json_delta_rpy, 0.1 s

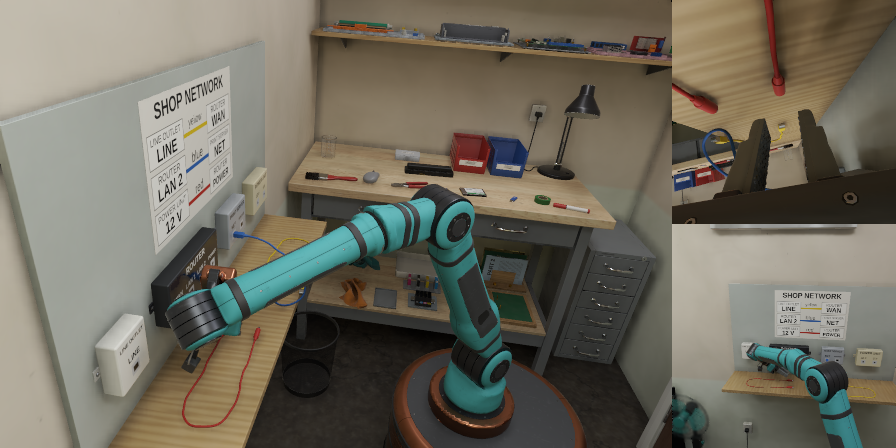R 722 363 55, 11 -77 -62, 99 10 5, 25. Camera 411 1151 713, 9 -89 -44, -99 -13 7

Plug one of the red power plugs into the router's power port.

{"arm": {"position": {"x": 1.3, "y": -4.0, "z": -7.8}}}
